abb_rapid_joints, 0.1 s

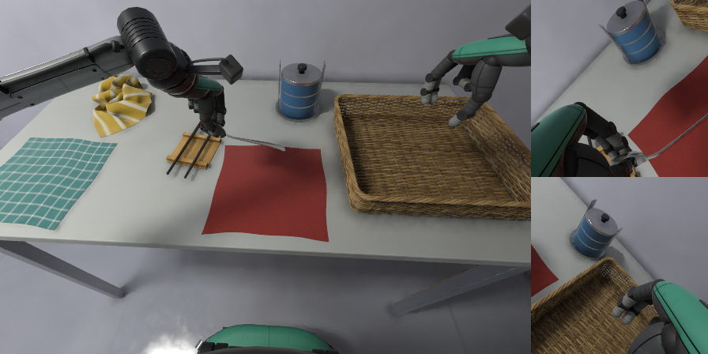R joints 86 79 -66 117 -100 69 -156, 488 -286 242, 0 0 -100, 96 26 0, 51, tips 15 14 124, 24 80 125, 6 80 126, -10 40 66, -22 39 60. L joints 82 52 -74 114 60 -77 50, 508 136 160, -8 2 -100, -98 19 8, 0, tips 16 -40 123, 23 -53 125, 7 -53 124, -10 -43 56, -22 -42 51. Torso joints 264. Base. Head 3 46. Camera 124 4 490, 62 4 -79, 5 -100 -1
T_ROB_R: MoveAbsJ [85.6,79.0,-66.1,117.2,-99.9,69.0,-155.9], vmax, fine, tool0;
T_ROB_R: g_MoveTo 51.0;
T_ROB_R: Set_thumb [15.2,13.7,124.4];
T_ROB_R: Set_index [23.5,79.8,125.4];
T_ROB_R: Set_middle [6.3,79.8,125.5];
T_ROB_R: Set_ring [-9.6,40.1,65.6];
T_ROB_R: Set_little [-21.7,38.8,59.7];
T_ROB_L: MoveAbsJ [81.6,52.2,-73.7,113.9,59.6,-76.6,50.0], vmax, fine, tool0;
T_ROB_L: g_MoveTo 0.0;
T_ROB_L: Set_thumb [15.8,-40.4,122.7];
T_ROB_L: Set_index [22.7,-52.8,124.9];
T_ROB_L: Set_middle [6.7,-53.1,124.0];
T_ROB_L: Set_ring [-9.7,-42.8,55.7];
T_ROB_L: Set_little [-22.0,-41.5,50.8];
Set_torso [263.6];
Set_base [0.0,0.0,0.0];
Set_head [3.0,45.9];

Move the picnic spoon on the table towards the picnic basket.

T_ROB_R: g_MoveTo 51.1;
T_ROB_R: Set_thumb [15.3,13.3,124.4];
T_ROB_R: Set_ring [-9.7,40.4,65.0];
T_ROB_R: Set_little [-21.6,39.3,59.6];
T_ROB_L: MoveAbsJ [81.2,46.5,-75.1,108.4,59.4,-79.8,52.9], vmax, fine, tool0;
T_ROB_L: Set_thumb [16.7,-51.8,118.2];
T_ROB_L: Set_index [21.6,-45.4,121.6];
T_ROB_L: Set_middle [5.8,-48.4,121.7];
T_ROB_L: Set_ring [-9.8,-42.4,56.4];
T_ROB_L: Set_little [-21.7,-41.5,50.7];
